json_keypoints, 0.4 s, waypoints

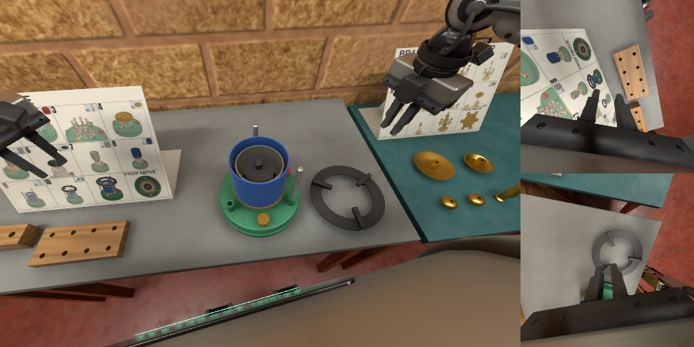R 357 -368 231, 0 0 -100, -96 -27 0, 14. L 430 321 218, 0 0 -100, -75 66 0, 28. Base. Head -14 55. Camera 110 -17 521, 55 -14 -82, -24 -97 0
{"right": {"points": [356.8, -367.6, 351.2, 373.5, -363.0, 231.2, 340.7, -372.3, 231.2]}, "left": {"points": [429.9, 321.1, 338.3, 411.9, 337.4, 218.3, 447.8, 305.5, 218.2]}, "base": [0.0, 0.0, 0.000], "head": [-0.242, 0.967]}

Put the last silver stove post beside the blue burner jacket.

{"right": {"points": [356.8, -367.4, 351.5, 373.6, -362.9, 231.6, 340.7, -372.2, 231.5]}, "left": {"points": [425.8, 418.9, 331.6, 405.6, 432.6, 211.6, 446.1, 406.9, 211.5]}, "base": [-0.1, 0.0, 0.000]}
